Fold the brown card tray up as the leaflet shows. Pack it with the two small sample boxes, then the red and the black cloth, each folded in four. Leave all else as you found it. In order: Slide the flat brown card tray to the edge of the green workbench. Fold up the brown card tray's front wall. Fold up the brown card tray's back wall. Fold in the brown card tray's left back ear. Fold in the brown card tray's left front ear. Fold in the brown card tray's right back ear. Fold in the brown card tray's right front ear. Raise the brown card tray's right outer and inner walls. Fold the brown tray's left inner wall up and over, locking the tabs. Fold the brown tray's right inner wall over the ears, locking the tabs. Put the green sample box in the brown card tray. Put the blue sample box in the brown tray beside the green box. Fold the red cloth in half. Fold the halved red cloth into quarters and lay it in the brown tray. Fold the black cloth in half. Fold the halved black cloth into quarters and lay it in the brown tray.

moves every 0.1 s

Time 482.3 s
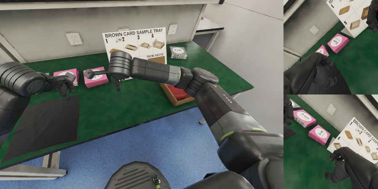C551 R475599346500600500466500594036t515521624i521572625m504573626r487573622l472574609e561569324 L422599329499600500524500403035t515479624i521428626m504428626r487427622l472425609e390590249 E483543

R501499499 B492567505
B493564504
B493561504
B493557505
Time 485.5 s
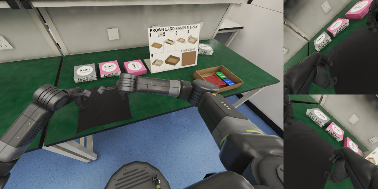C551 R479622348500600501466499594038t515520624i521573625m504574626r487574622l472576609e567580320 L427622332500600502524502403038t515480624i521426626m504426626r487426622l472424609e395600244 E483543

R501516500 L501516499
R500512499 L501512499
hold
hold
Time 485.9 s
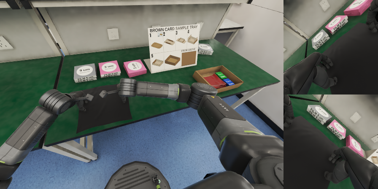C551 R479628348500600501466499594038t515520624i521573625m504574626r487574622l472576609e567582319 L427628332500600502524502403038t515480624i521426626m504426626r487426622l472424609e395602242 E483543

hold
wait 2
R501500500 L500500500
R501502500 L500501500
R501503500 L501503499
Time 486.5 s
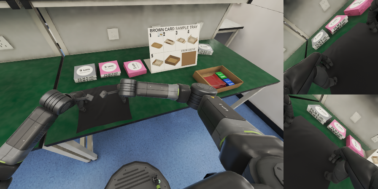C551 R479628348500600501466499594038t515520624i521573625m504574626r487574622l472576609e568583319 L427628332500600502524502403038t515480624i521426626m504426626r487426622l472424609e396602242 E483543

R500503499 L501503499
R500503499 L501504499
Lt501501500
R501504499
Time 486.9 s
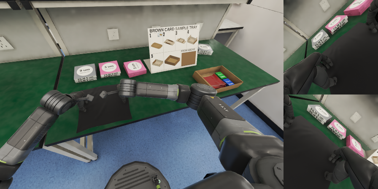C550 R479629349500600501466499594038t514520624i521573625m504573625r487574622l472576609e567583319 L427628333500600502524502403038t514480624i521426626m504426626r487426622l472424609e395603242 E483543

Lm500500499
R501503499m500501500 L500504499
Rt501499501 Li500500499
Rt501502500i500499500m500499500r500496500l500496500 Lt501499500i500503499r500504500l500504500
Rt501507499i500496499m500498499r500494500l500493500 Lt501494499i500505499m500502500r500507500l500507500
Rt502512498i500493499m500496499r500494500 Lt502488498i500507499m500503500l500506500
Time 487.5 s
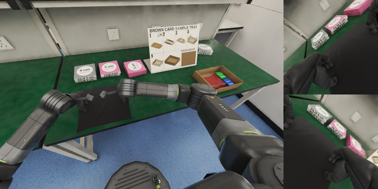C550 R479629349500600501466499594034t515523624i521571625m504572625r487569622l472571609e567583319 L427629333500600502524502403034t514479624i521430625m504427625r487431622l472429609e395603242 E483543

Rt501512498 L500503499t502483497i500508499m500504500
Rt501514497i499493499m500495500r500498500l500498500 Lt502483496i500508498m500504499
Rt501508498r500497500l500497500 Lt501488497i500507498m500505499r500503500l500503500
Rt500502500i500497500m500497500r500496500l500496500 L501502498t500498500i500503500m500503500r500504500l500504500
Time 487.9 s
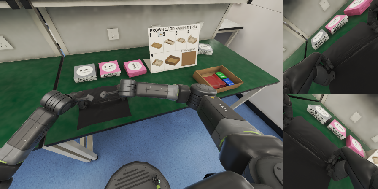C551 R479629349500600501466499594013t516537621i520563624m504567624r487566622l472568609e567583319 L427629333500600502524502403008t517460620i521440623m504433623r487435622l472432609e396603242 E483543

R502502498t500496502r500496500l501496500 L501502498t499505502i500499501m500501501l500504500
Rt499495502i500501501 L501503498t499507503i500498502r500503500l500503500
R501503499t500495502i500501501r500498500l500498500 Lt499506502m500500501l500503500
Rm500499501r500498500l500498500 Lt500505502i500498501r500502500
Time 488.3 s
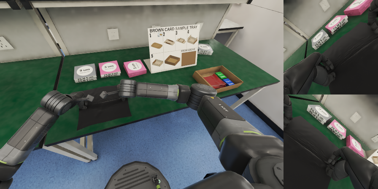C550 R479629349499600502466498594016t516534623i521563625m504566624r487562622l472564609e567583319 L427629333499600503524503403013t516465622i521440624m504434624r487438622l472437609e396603242 E483543

R501504499t500496501 Lt500505502m500501501r500502500l500502500
Rt500496501m500500501 L500505499t500505502i500497501m500500501r500501500l500501500
Rt500494501i500503500m500502500r500503500l500504500 Lt500507502i500495501m500499501r500497500l500496500
Rt499492502i500505501m500503501r500507500l500507500 Lt499509502i500494501m500497501r500492500l500492500
R501503498i500505501m500504501r500508500l500508500 L500504498t499510502i500493501r500492500l500492500
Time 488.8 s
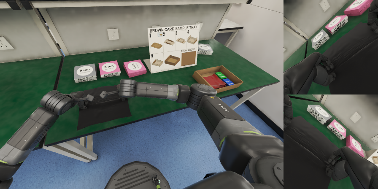C550 R479629349499600501466498594019t515532623i521565625m504566625r487566622l473568609e567583319 L427629333500600503524503403017t515467623i521436625m504434625r487434622l472432609e396603242 E483543

Rt499491502i500505501 Lt499511502i501494501m500496501
Rt500491501m500503500 Lt500511502i501495501
Rt500490501i500503500 Lt500511501i501496500m500497500
Rt500491501m500502500 Lt500511501i500497500m500498500
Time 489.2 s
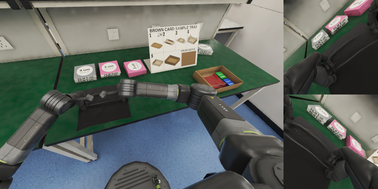C551 R479628349499600501466499594027t515527624i521569625m504570625r487569622l472571609e567583319 L427629333500600503524503403027t515472623i521430625m504430625r487431622l472429609e396603242 E483543

Rt500496501i501500500r500497500l500498500 L501504498t500509501i500499500m500501500r500501500l500501500
Rt500505500i500496500m500498500r500494500l500494500 Lt500499501i499502500r500505500l500505500
Rt501514497i500492498m500496499l500495500 Lt501487498i499508499m500504499
R502503499t502521494i499489497m500494498 Lt502478494i499512497m500506498
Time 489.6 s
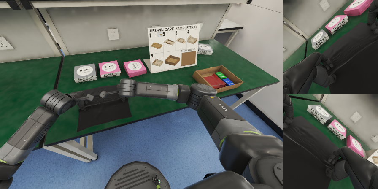C550 R479629349500600501466499594015t515535622i521564624m504567624r487564622l472566609e567583319 L427629333500600502524502403018t515468623i521435625m504433625r487435622l472434609e396603242 E483543

Rt502515496m500496499l500498500 Lt502478493i500511497m500506498r500502500
Rt500502499i500498500r500499500l500498500 Lt501492498i500505499m500503500r500502500l500502500
R501502498t499494502i500502501m500500501r500498500l500497500 Lt499504502i500499501r500503500l500503500
Rt499492503i500503502r500497500 L500503497t499508504i500498502r500503500l500503500
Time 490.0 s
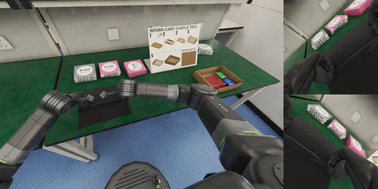C551 R479629349500600501466499594006t516540621i521560623m504564623r487562622l472564609e567583319 L427629333500600502524503403002t516457620i520441623m504438624r487438622l472436609e396603242 E483543

Rt499493503i500503502m500501502 Lt499508503i500498501r500503500l500503500
Rt500495502l500499500 Lt500506502i500497501m500500501
Rr500499500l500498500 Lt500505502r500502500l500502500
Rr500498500 Lt500506502m500499501
Rt500496502 Lt499506502i500496501
Lt499507502
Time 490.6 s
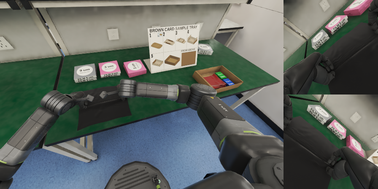C550 R479629349499600501466498594011t515536623i521561625m504564625r487559622l472561609e567583319 L427629333500600503524503403006t516460622i520440624m504438624r487441622l472439609e396603242 E483543

Ri500503501r500501500l500501500 Lr500499500l500499500
Rt500495501i500502500m500500501r500503500l500503500 Lt499508502i501497501m500499501r500497500l500497500
Rt500494501i500501500m500499500r500504500l500504500 Lt499509502r500495500l500495500
Rt500496501i500499500m500498500r500502500l500502500 Lt499507502m500500501r500498500l500498500
R502503499t500501500i500499500m499500500r500497500l500497500 Lt500503502i500497501m500498501r500502500l500502500
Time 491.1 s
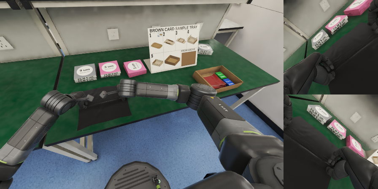C551 R479629349499600501466498594012t515535623i521562625m504563625r487562622l472565609e567583319 L427629333500600503524503403007t516462622i521440624m504439624r487438622l472435609e396603242 E483543

Rt500506499i500497500m500499500 Lt500497499i500501500m500500501
Rt501511497i500495499m500498499 Lt501491497i499504499m500502500r500503500l500503500
Rt501513496i500493498m500497499 Lt501488495i499507498m500503499
R501503498t501513495i500493498m500496499r500499500l500498500 Lt502485494i499508498m500504499
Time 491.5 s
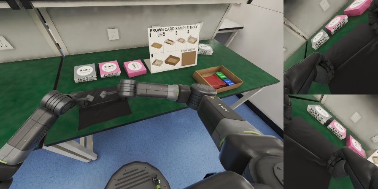C551 R479629349499600501466498594001t516544621i521558624m504561624r487558622l472561609e567583319 L427629333500600503524503403000t516454620i520443623m504441623r487441622l472439609e396603242 E483543

Rt502513494i500492497m500496499 Lt502486494i500508497m500504499r500501500l500501500
R501503498t502515494i500491497m500496499r500498500 L500504498t502485493i500510497m500504499
Rt502518491i499489496m501495498l501499500 Lt502485493i500512496m500504499r500502500l500502500
R501504499t502520490i499487495m501495498 Lt503485492r500502500l500502500
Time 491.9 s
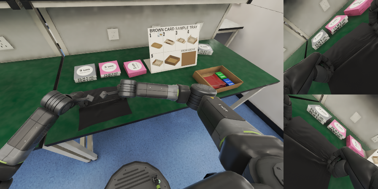C551 R479629349499600502466498594000t516545621i521558624m504558624r487557622l472559609e567583319 L427629333500600503524503403000t516450619i521443624m504445623r487442622l472440609e396603242 E483543

R501504499m500495498r500499500l500498500 Li499512496m500503499r500503500l500503500
R500499500500500500500 L500499500500500500500t499513505i500497501m500498502r500500499l501500500
Rr500499500 Li500501501m500499502
Ri499486495 Lt500503502i500501500m500498501r500501500l500501500
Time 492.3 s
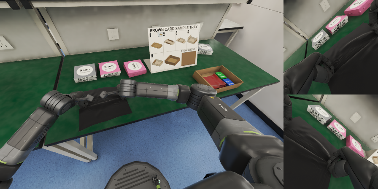C551 R479629349499600502466498594000t516545621i521559624m504556623r487556622l472557609e567583319 L427629333500600503524503403000t515457622i521443624m504444624r487444621l473442609e396603241 E483543

Rr500499500 Lt502487495i499506498m500502499l500502500
Rt502520490 Lt504475488i499511495m500505497r500503500l500503500
Rt502519491 Lt503480491i499510496m500505498
R501500499t502517492i500487495m501497499l500499500 Lt503488494i499508497m500503499
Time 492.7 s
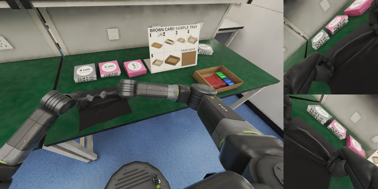C551 R479628349499600502466498594000t516546621i521559625m504556623r487555622l472557609e567583318 L427629333500600503524503403000t515450620i521444624m504446623r487446621l473444609e396603241 E483543

Rt502515493i500488496 Lt500511504i500497501m500497502
R501499499t502520490i499485495m501496499r500499500 L501499499t500506504i500502501m500502502r500505500l500505500
R501497499t502522489i498484494m500495498 L501497499
R501494500t503522488 L501494499t501499501i500503500m500504500r500505500l500505500
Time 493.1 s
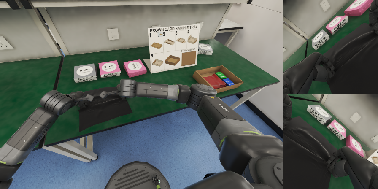C551 R479628348499600501466498594000t516546622i521559625m504556623r487554622l472556609e567583319 L427628333500600503524503403000t514457624i521444625m504447625r487450622l472448609e396603241 E483543

R500491500t503523488i499483493m500495498l500499500 L500491500t501496500i500505500m500505500
R500489499r500499500 L500489500i500505500m500505500
R500489499 L500488499i500506500m500505500
R501488499m501495498 L501488499i500506498m500502499
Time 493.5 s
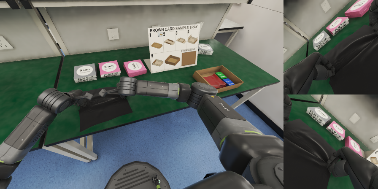C551 R479625348499600501466498594000t516546622i521559625m504555624r487553622l472555609e567582319 L427625333500600503524503403000t515457625i521447626m504451626r487453621l472451609e395602242 E483543

R501488499 L501489499t501485494i499510496m501505497
R500489499 L501489499t500498499i500501499m500499499r500498500l500499500
R500489500 L501489499t501499499r500497500l500496500
R500490500 L501490500
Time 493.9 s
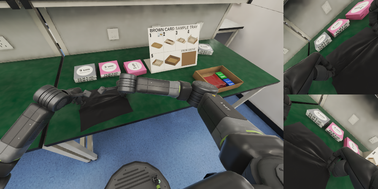C551 R479621348499600501466498594000t516546622i521559625m505555624r487553622l472555609e567580320 L427621333500600503524503403000t514460625i521451625m504450625r487451621l473449609e395601244 E483543

R501492499 L501492500t501496499
R501495499
L500497499
Lt501496499
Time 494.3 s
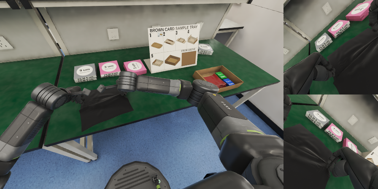C551 R479619348499600501466498594000t516546622i521559625m505555624r487553622l472555609e567579320 L427619333500600503524503403000t514460625i521451625m504450625r487450621l472447609e395600245 E483543

Lt501497499
hold
hold
hold
hold
hold
hold
hold
hold
hold
Li500498500
hold
hold
hold
hold
hold
hold
Li501498500
hold
hold
Lt501497499
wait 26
L501499499499500500500i501495501m500499500r500499500
L502499499498499500500t501498499i500497500l500499500
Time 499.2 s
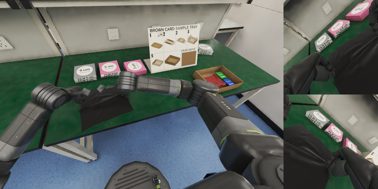C551 R479619348499600501466498594000t516546622i521559625m505555624r487553622l472555609e567579320 L427619333500600502524502403000t514460625i522450625m504450625r487449621l472447609e395600245 E483543

L503500499t501504499i500491501m500493500r500493500l500494500
L503500498t500501499i500495500m500498500r500498500l500498500
L502501498t500505500i500496499m500494500r500494500l500494500
L502501498t500502500i500494500m501498500r500498500l500498500
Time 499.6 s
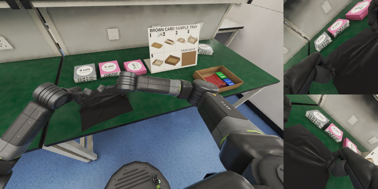C551 R479619348499600501466498594000t516546622i521559625m505555624r487553622l472555609e567579320 L428620332500600501525501403002t514463624i521448626m504444625r487444621l472441609e395600245 E483543

L502502498t500506500i500489500m501493500r500493500l500493500
L502502498t501501500i500495500m500498500r500498500l500499500
L502503498t501505500i500494500m500494500r500494500l500494500
L502504498t501502500i500499499m500498500r500498500l500498500
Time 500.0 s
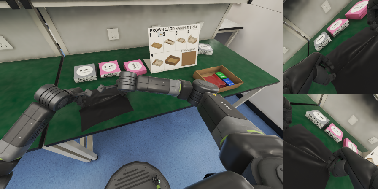C551 R479619348499600501466498594000t516546622i521559625m505555624r487553622l472555609e567579320 L428621332500600501525501403013t515467624i521439626m504439625r487438621l472436609e396601245 E483543

L503504498t500507500i500493500m500493500r500493500l500492500
L503504498t500502500i500498500m500498500r500498500l500498500
L502505499t500507500i500493500m500493500r500493500l500494500
L501506499t500502500i500498500m500498500r500498500l500498500
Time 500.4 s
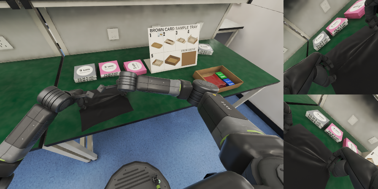C551 R479619348499600501466498594000t516546622i521559625m505555624r487553622l472555609e567579320 L429623331500600501525501403025t515473624i521433625m504433625r487432621l472431609e396602244 E483543

L500506499t500507500i500493500m500493500r500493500l500493500
L500506499t500511500i500489500m500490500r500490500l500489500
L500507499
L500508499
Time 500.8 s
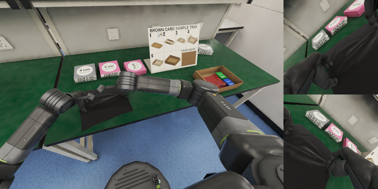C551 R479619348499600501466498594000t516546622i521559625m505555624r487553622l472555609e567579320 L429626331500600501525501403046t515483624i521422625m504423625r487423622l472420609e396603243 E483543

Lm500498500
L501501500
L501499500
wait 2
L500500499
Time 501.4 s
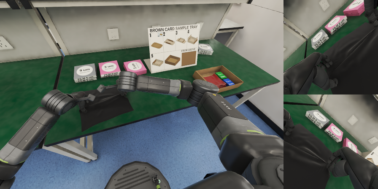C551 R479619348499600501466498594000t516546622i521559625m505555624r487553622l472555609e567579320 L429628331500600501525501403048t515485624i521421625m504422625r487422622l472419609e397603242 E483543

L500501499
L500503499
L501503499
L501504499
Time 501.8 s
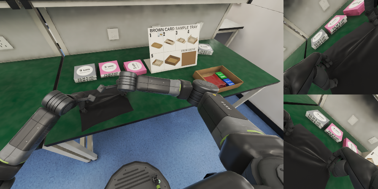C551 R479619348499600501466498594000t516546622i521559625m505555624r487553622l472555609e567579320 L429628331500600501525501403048t515485624i521421625m504422625r487422622l472419609e397604242 E483543

hold
L500504499
hold
hold
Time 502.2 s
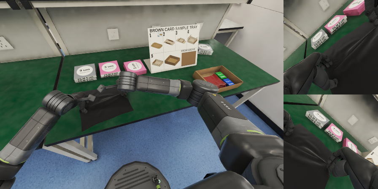C551 R479619349499600501466498594000t516546622i521559625m505555624r487553622l472555609e567579320 L429628332500600501525501403048t514485624i521422625m504422625r487422622l472419609e397604242 E483543

hold
Lt501496500i500501500r501504500l500505500
Lt501490500i500504500m500502500r501505500l500506500
L501503499t501485498i499507499m500504499
Lt501484497i499508499r500503500
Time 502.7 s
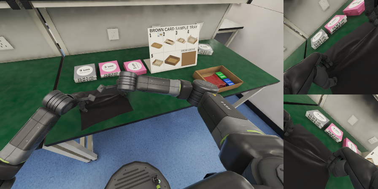C551 R479619349499600501466498594000t516546622i521559625m505555624r487553622l472555609e567579320 L429629332500600501525501403035t515476623i521427625m504425624r488427622l472425609e397604242 E483543

Lt501485497i500508499m500505499r500503500l500503500
L500502498t501495499i500505500m500504500r500504500l500504500
Lt500500501r500504500l500505500
L501503497t500503502m500502501r500504500l500504500
